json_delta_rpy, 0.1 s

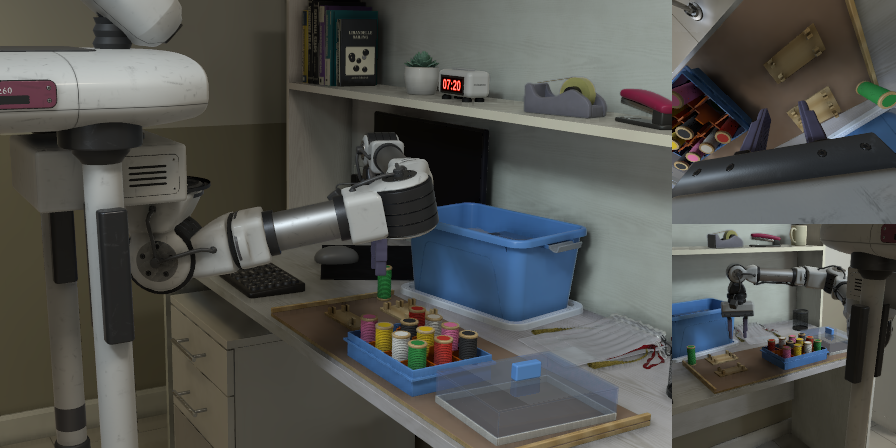R 708 158 129, 0 0 -100, 38 93 0, 40. Base. Camera -170 -1272 579, 47 86 -22, 88 -48 1

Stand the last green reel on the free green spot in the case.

{"arm": {"position": {"x": 13.0, "y": 18.5, "z": 0.1}, "rotation": {"roll": -0.1, "pitch": 0.0, "yaw": 1.9}}}
